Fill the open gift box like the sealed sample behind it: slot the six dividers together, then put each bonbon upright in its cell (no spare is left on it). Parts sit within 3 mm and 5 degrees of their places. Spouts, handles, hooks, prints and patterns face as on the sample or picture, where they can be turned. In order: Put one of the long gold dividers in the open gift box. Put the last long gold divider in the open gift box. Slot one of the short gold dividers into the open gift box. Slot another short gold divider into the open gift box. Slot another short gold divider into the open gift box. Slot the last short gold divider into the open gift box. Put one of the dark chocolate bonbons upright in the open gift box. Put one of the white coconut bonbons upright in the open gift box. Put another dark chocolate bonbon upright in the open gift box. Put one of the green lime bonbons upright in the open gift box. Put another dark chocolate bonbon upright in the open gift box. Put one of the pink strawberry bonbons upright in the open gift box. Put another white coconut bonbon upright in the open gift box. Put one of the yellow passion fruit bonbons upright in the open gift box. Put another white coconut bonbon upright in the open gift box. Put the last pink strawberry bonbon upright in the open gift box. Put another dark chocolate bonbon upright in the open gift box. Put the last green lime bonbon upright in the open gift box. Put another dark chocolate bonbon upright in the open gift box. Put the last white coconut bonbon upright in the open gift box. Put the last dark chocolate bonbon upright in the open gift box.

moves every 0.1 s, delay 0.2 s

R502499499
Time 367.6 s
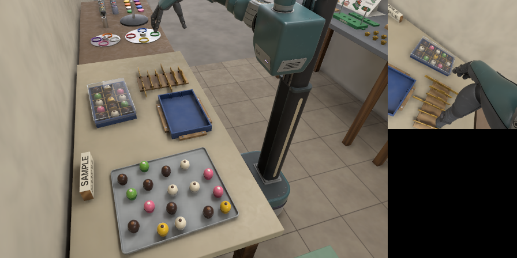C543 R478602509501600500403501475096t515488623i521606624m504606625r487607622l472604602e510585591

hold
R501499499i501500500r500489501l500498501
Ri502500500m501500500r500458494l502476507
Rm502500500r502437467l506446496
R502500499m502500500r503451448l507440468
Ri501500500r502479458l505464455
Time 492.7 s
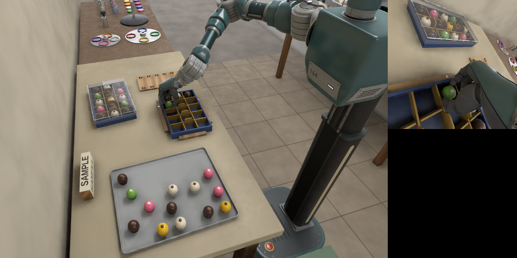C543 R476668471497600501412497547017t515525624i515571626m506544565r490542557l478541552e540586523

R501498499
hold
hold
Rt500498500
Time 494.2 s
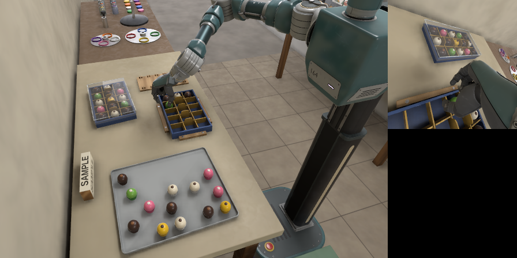C543 R471657455498600501409498541022t515521624i515572626m506544571r490541561l478541555e531584515

R485499444500494500500m500500501r500500502l501500501
R484499444500493501500r500500502
R483499444500493501500r500500502
R484499444500494500500l500499501
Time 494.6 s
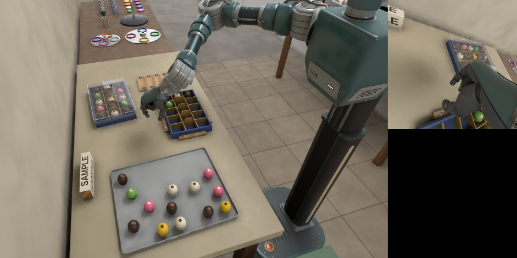C543 R464657433498600501406498533022t515521624i515572626m507543573r490541564l478541557e519586499

R484499444500494500500
R484499444499493501500
R484500444499493501500l501500501
R484500444500493501500
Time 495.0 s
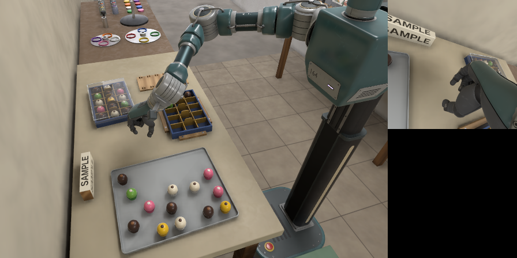C543 R456657411498600501403498524022t515521624i515572626m507543574r490541566l478540558e512588479

R484500445500494500500l501499501
R485504448500494500500
R487509454500495501500
R492515470500496501500
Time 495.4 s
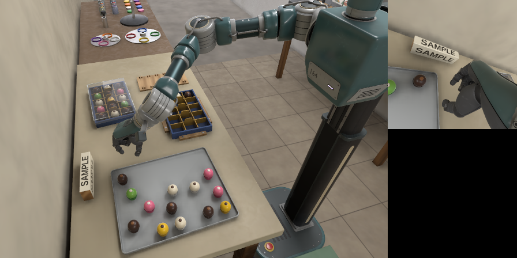C543 R449657388498600501401498515022t515521624i515572626m507543574r490541566l479539559e509590459

R497517487
R500513499
hold
hold
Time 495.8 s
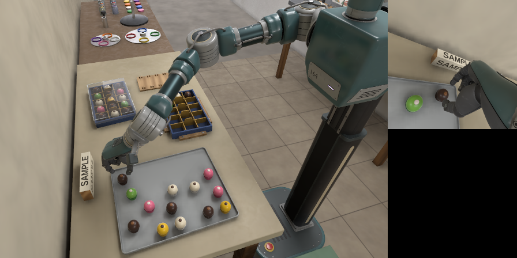C543 R445662375498600501400498509022t515521624i515572626m507543574r490541566l479539560e511593444

hold
R502507499
R502515499t500502500i500496499
R502515500t500504500i500494499
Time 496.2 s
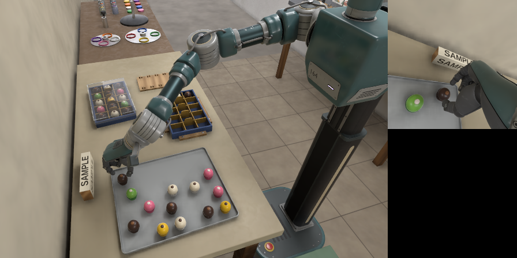C543 R445664376497600500400497509022t515521624i515572626m507543574r490541566l479539560e511594444

R501508500t500504500i500495500
R501502500t500504500i500497500
Rt500499500i500501500
Rt500503499i500496499m500500499r500500499l500500499
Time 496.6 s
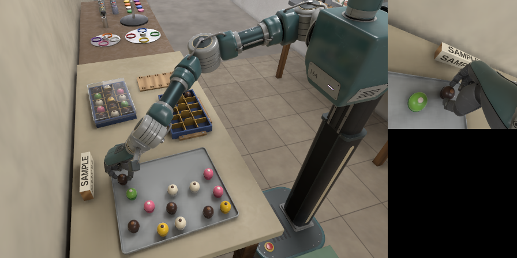C543 R445669375497600500400497510016t515524624i515568625m507543574r490541566l479539560e512597442

Rt500506499i501493499m500500497r500500497l500500497
Ri501494499l501500497
R502495500t500507499i500494499m500500497r500500497
R502485500i500494499m500500497r500500497l501501497
R502472503i501493499m500500497
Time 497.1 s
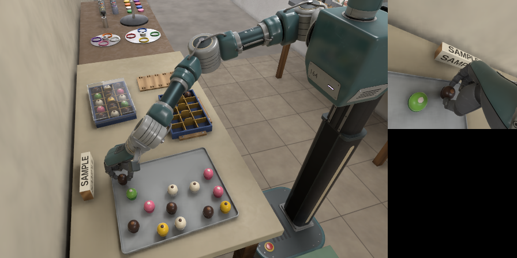C543 R445669375497600500400497509014t515526624i516566625m507543571r490541563l479539557e512597442

R505459508500501500500t501507499i501493498m500500497r500500497l500500498
R511461521500502500500m500500497r500501497l500501498
R518475538500504500500
R522491551500506500500m500501498
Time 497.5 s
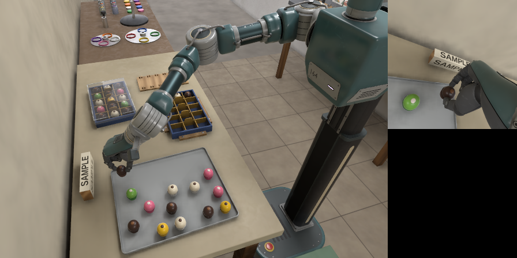C543 R446657377497600500401497510014t515526624i515566625m507544567r490540560l479539554e510592446

R524498555500506500500
R524500555500506500500
R525500554500506499500
R525500554500506499500
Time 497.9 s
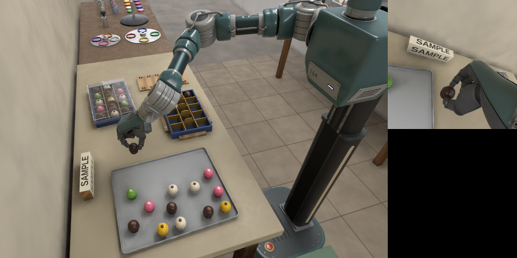C543 R454653397497600500402497517014t515526624i515566625m507545565r490541558l479541553e509587467

R525500554501506500500
R525501555501506500500
R524500554501506500500
R524500554500506499500
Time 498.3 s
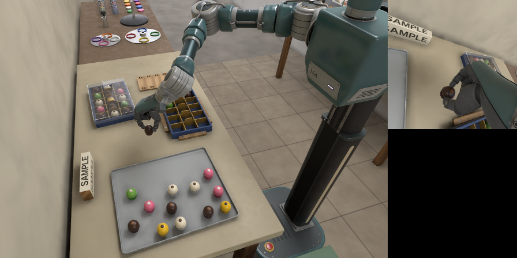C543 R464653419497600500403497526014t515526624i515566625m507545565r490541558l479541553e514585487

R524500554500506499500
R524500554501505500500
R524500554501505500500
R525500554500506500500
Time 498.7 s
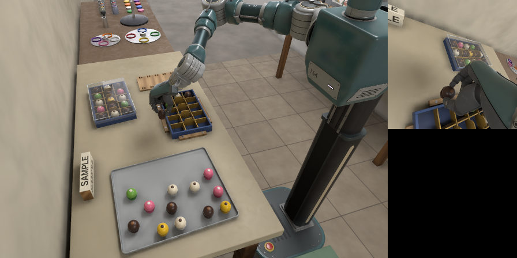C543 R473653441497600500406497534014t515526624i515566625m507545565r490541558l479541553e524584506

R524499554500506500500
R523503550500506500500
R520512545501505499500
R515519533501504499500
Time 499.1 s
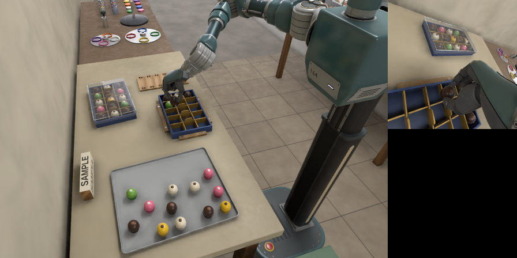C543 R483653463497600501409497541014t515526624i515566625m507545565r490541558l479541553e539582523

R508522517
R503517505
R501509499
R501501499
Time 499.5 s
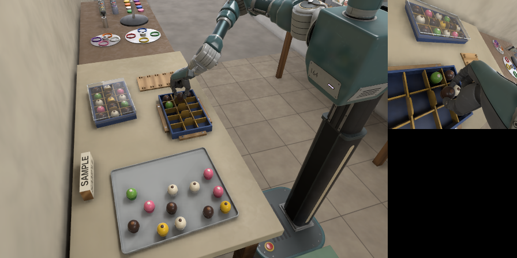C543 R488661475498600501411497545014t515526624i515566625m507545565r490541558l479541553e549582530

hold
hold
R501505499
R501512499
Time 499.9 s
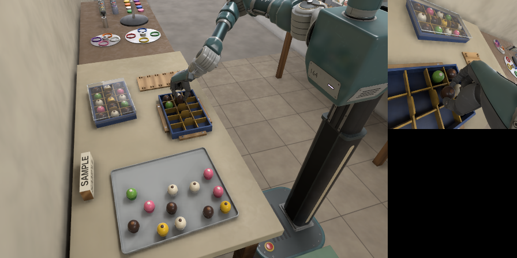C543 R488662474498600501411497545014t515526624i515566625m507545565r490541558l479541553e549583530

R502515499
R502513499
R501508499
R501504499t500505499i501495499r500501499
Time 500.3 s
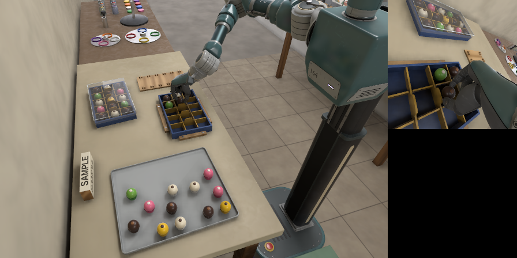C543 R488667474498600502411497545014t515526624i515566625m507545565r490541558l479541553e548584529

Rt500502500i500498500
Rt500499500i500501500r500499500
Rt500498500i500501500r500499500
Rt500497500i500501500
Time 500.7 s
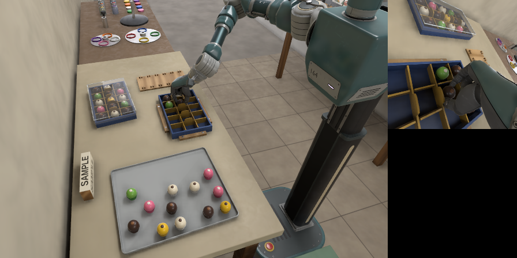C543 R488668474498600501411497545015t515526624i515567625m507545565r490542558l479541553e547585529

Rt500497500i500501500
Rt500497500
Rt500496500i500500499
hold
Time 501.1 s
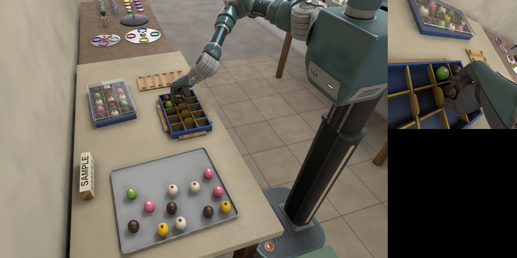C543 R488668474498600502411497545016t515525624i515569625m507545565r490541558l479541553e547585529

R502498499t500495501
R502497499
Rt500495501
hold
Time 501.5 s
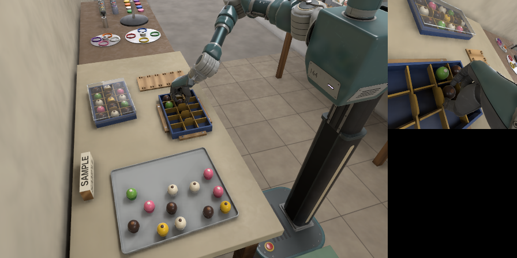C543 R488668474498600502411497545018t516524624i515569625m507545565r490541558l479541553e547585529

hold
R501490499t500494500i500502500
R502481497t500493500
R505473486
R509473473500499500500t500501500i500501501m500499502r500500502l500500502e490494495
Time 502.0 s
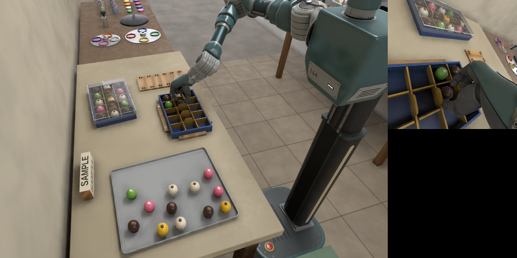C543 R488666474498600502411497545022t515520624i515570625m507545565r490541558l479541553e548584529

R513481458500498500500t500504500m500499505r500500504l500499504
R515492449500498500500m500500506r500499503
R517499444500498500500m499500506r500500502l500499504
R517500444m500500502r500500502
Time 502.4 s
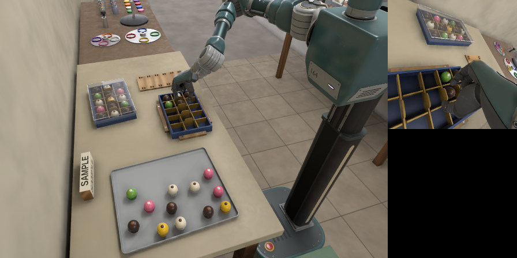C543 R492657462498600501410497543023t515520624i515571625m507543568r490541561l479540556e544583526

R518500445500498500500m500500502e463510457
R518499445m500500502r500500502l501500501
R517499445500498500500r500500502
R517500445i500501500
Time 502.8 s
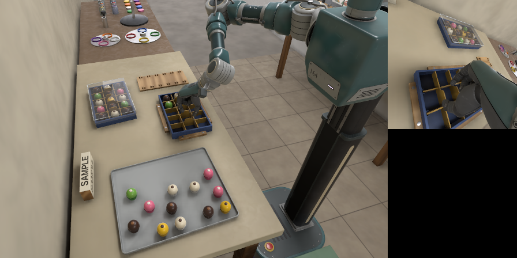C543 R498657440497600501409497541021t516521624i515572626m507543572r490541563l478539559e528587511

R517500445500498500500r500500502e474505444
R518500445e475492439
R517499444500498500500e478481433
R517499444500498500500e483474431
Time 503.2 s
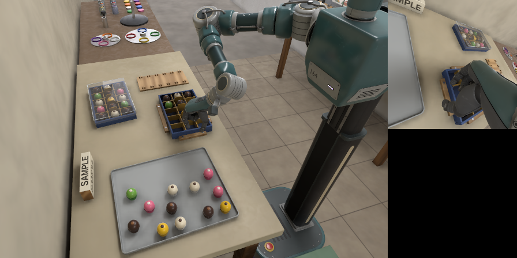C543 R504657418497600501408497539022t516521624i515572626m506543574r490540566l479539559e516591490

R517500445500498500500e490480434
R517500446500498499500e497484436
R516505450500498499500e502491442
R514510456e505499451
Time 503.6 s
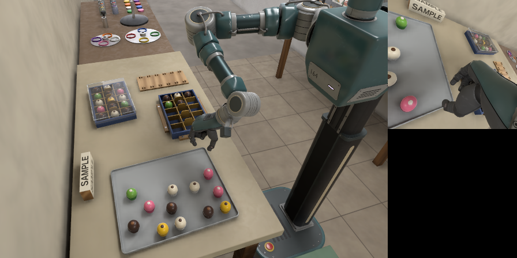C543 R509657399497600501407497537022t516521624i515573626m506543574r490540566l479539559e508583462

R510516472e505510470
R505517487499499500500
R502512498
hold
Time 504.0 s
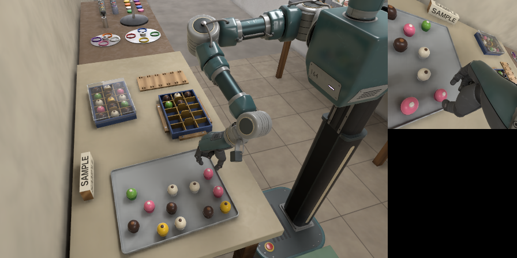C543 R514662381498600502407497536022t516521624i515573626m506543574r490540566l479539559e510583442

hold
hold
R503502499
R505506499
R505510499
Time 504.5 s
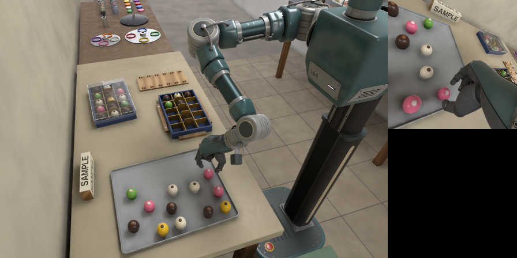C543 R514664381498600501406498535022t516521624i515573626m506543574r490540566l479539559e510585442

R503511499t500503500i500497500
R501509499t500505500i500494500
R501506499
R501503499t499504500i500494500
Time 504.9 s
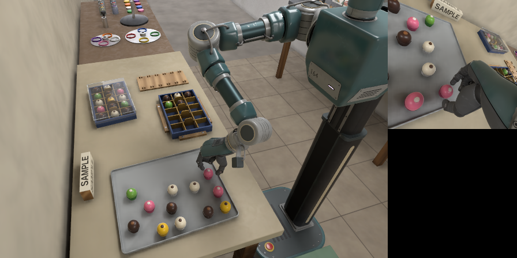C543 R515667381497600501406497535021t516522624i515572626m506543574r490540566l479539559e511587440

Rt499501500i500497500
Rt500505499i501493498m500500499r500500498l500500499
Rt501507498i501492497m500500497r500500497l500500497
Rt501509498i501491498
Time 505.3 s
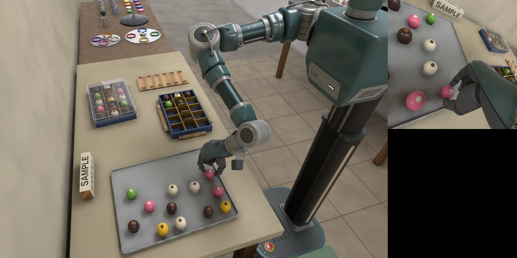C543 R515669381497600501406497535016t515525625i515568626m506543574r490540566l479539559e511588440

R501496500m500500497r499500497l501500497
R501487500m500500497r499500497
R501474502m500500497r500500497l500501498
R500462505
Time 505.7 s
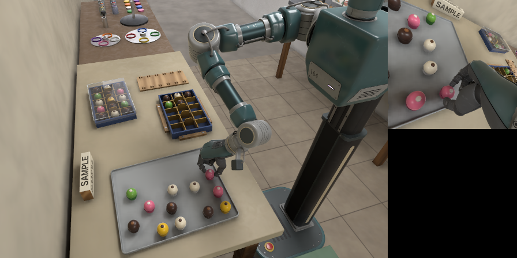C543 R515669381498600501406498535014t515526624i515566625m506544571r490540563l479539556e511588440

R498463517m500500497r500501497l500501498
R495475535501501500500
R493489549501502500500
R492496555500502500500m500501498r500501499l500501499
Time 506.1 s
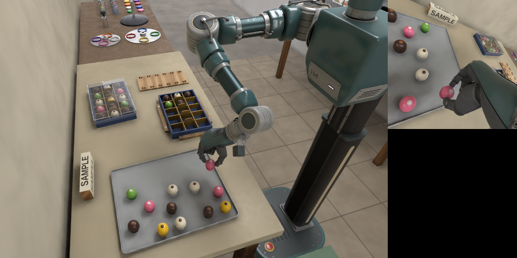C543 R515656383497600500406497535014t515526624i515566626m507544567r490541559l479540554e509580445

R492499555500502500500
R492499554
R493500553501502500500
R493500554
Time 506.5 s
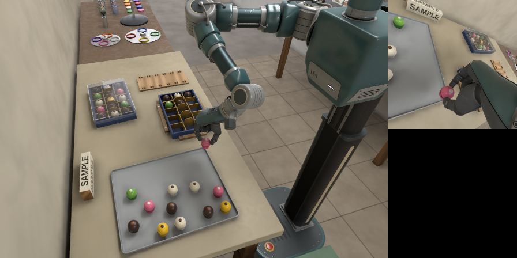C543 R512653404498600501407498537014t515526624i515566626m507545564r490542558l478541552e508575465

R492500554501502501500
R492499554500502501500
R492499554500502500500
R492499554500502500500
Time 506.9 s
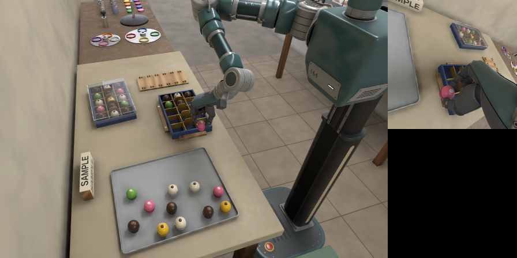C543 R508653426498600501408497539014t515526624i515566626m507545564r490542558l478541552e514573489

R492499554501502500500e546507562
R492500554501502501500e553512561
R492500554501502501500e559515557
R492499554500502501500e561510548
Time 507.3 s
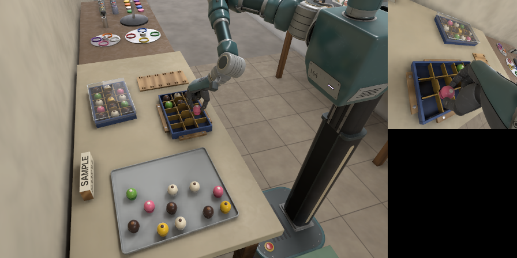C543 R505653448498600501409498542014t515526624i515566626m507545564r490542558l478541552e529573513

R493504550500502500500
R493513544
R495521530
R498522515500501501500
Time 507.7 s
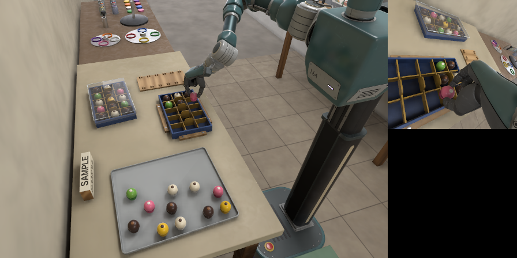C543 R502654470498600501410498544014t515526624i515566626m507545564r490542558l478541552e552577532

R500516503
hold
R501501499
hold
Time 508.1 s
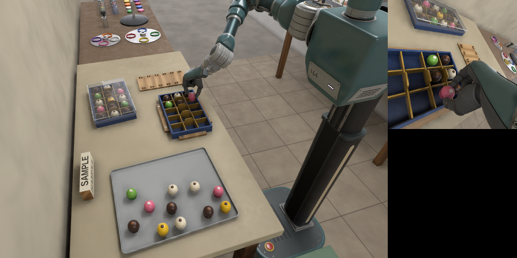C543 R501661479498600501410497544014t515526624i515566626m507545564r490542558l478541552e557579535

hold
R501505499
R500511498
R501514498
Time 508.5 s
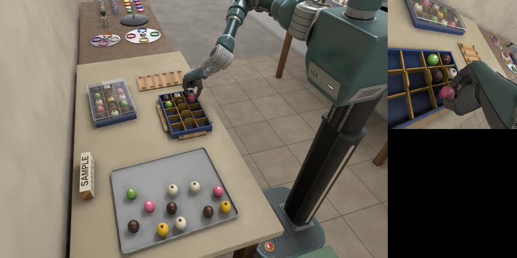C543 R500662479497600501411497545014t515526624i515566626m507545564r490542558l478541552e557579535

R501513498
R501508500
R501504500t501506499i500495499
Rt500502500i500498500
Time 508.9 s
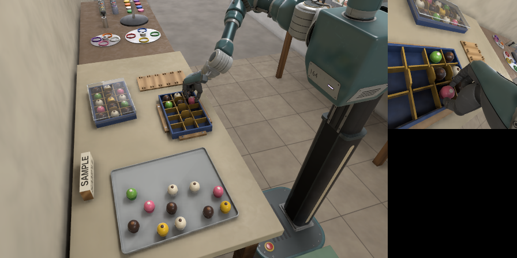C543 R500667478497600501411497545014t515526624i515566626m507545564r490542558l478541552e554580533

Rt500499500i500501500
Rt500498500
Rt500497500i501501500
Rt499497500i500502500
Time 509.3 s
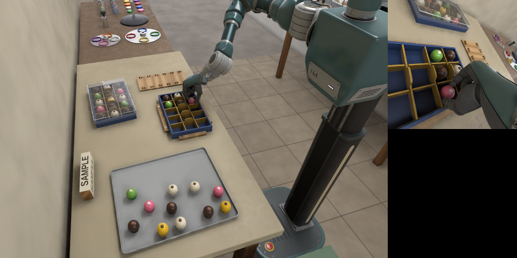C543 R500669478497600501411497545015t516526624i515567626m507545564r490542558l478541552e553580533

Rt499497500
Rt499496500
hold
hold
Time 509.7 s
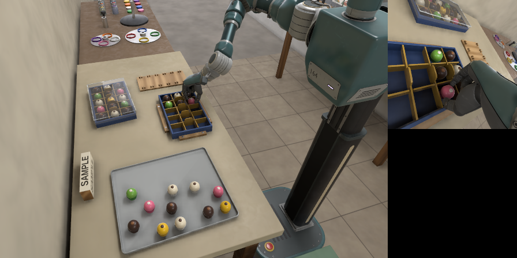C543 R500669478497600501411497545017t516525624i515569626m507545564r490542558l478541552e553580533

R502499499t498495501
R502498499
R502497499t498494501
R502497499t498494500
Rt498494500
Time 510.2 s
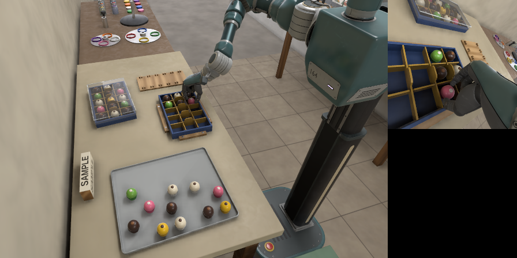C543 R500668478497600501411497545018t516524624i515570626m507545564r490542558l478541552e553580533

hold
Rt498495500
hold
R502495500t497493500i500501499
R502486500i500501500
R503477492500499500500
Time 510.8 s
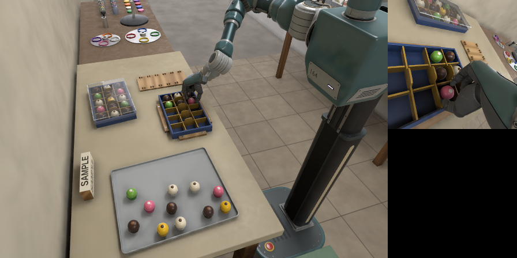C543 R500668478497600501411497545020t516522624i515570626m507545564r490542558l478541552e554580533

R502472478500498500500t500500501i500502500m500499503r500500502l500500502
R502477462500496500500t501504501m500499506r500499504l500498504
R502487449500495500500t502505500m500499507l500499503
R503497443501495500500m500500506r500500504l501499504
